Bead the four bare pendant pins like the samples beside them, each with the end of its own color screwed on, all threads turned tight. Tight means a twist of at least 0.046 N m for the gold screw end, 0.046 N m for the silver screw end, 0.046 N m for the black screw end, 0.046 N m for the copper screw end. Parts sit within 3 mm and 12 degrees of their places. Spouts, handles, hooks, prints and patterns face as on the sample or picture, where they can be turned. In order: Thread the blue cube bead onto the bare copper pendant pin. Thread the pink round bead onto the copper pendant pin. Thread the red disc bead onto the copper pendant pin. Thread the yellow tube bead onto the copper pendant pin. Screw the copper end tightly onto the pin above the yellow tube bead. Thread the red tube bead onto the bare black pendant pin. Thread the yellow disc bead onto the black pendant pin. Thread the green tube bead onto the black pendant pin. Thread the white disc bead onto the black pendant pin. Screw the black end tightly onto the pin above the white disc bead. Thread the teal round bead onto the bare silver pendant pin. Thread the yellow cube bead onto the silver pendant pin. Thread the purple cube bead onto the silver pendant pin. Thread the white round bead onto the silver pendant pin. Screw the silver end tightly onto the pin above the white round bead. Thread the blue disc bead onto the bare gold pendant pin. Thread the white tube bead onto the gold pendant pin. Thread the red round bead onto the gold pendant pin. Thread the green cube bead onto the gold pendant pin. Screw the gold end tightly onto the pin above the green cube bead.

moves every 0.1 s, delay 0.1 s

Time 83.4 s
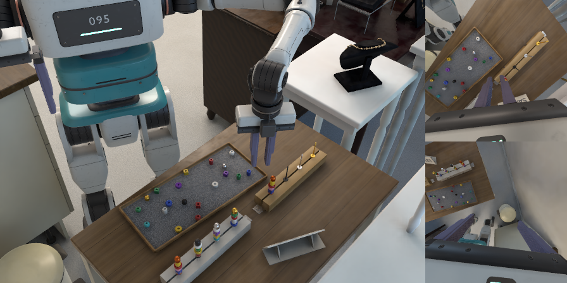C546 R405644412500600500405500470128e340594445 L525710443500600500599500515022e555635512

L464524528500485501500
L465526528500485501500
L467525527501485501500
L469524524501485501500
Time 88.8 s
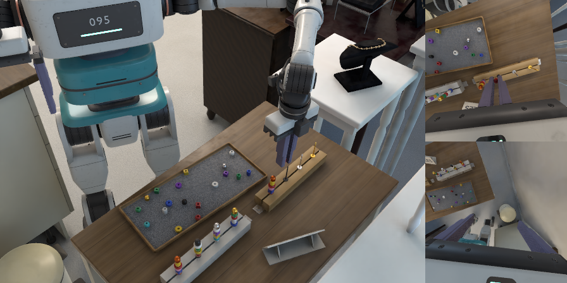C546 R405644412500600500405500470128e340594445 L547714444499600500581501559012e557637518

L502501499500500499500
hold
L499500500
hold
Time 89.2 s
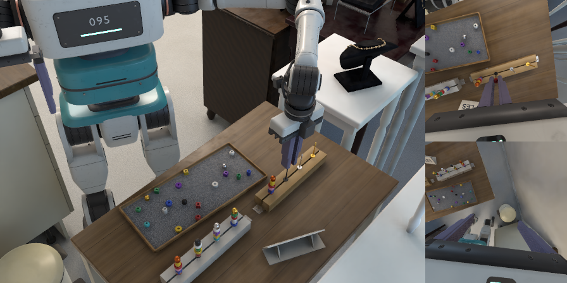C546 R405644412500600500405500470128e340594445 L548714444500600500581500559012e557637517

hold
L500501500
L500503500
L500505500
L500507500
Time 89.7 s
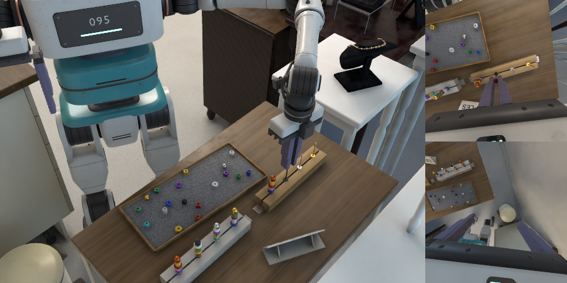C546 R405644412500600500405500470128e340594445 L548715444500600500581500559012e557637517

L500509500
L500512500
L500513500
L500512500
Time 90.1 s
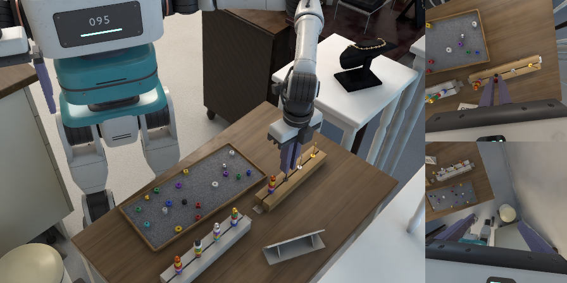C546 R405644412500600500405500470128e340594445 L548720444500600500581500559012e557639517

L500512500
L500513500
L500512499
L500512500
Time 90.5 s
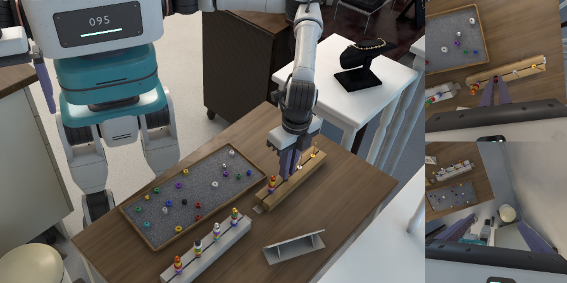C546 R405644412500600500405500470128e340594445 L548725443500600500581500559012e557641516

L500509500
L500505500
L500502500
L500501500
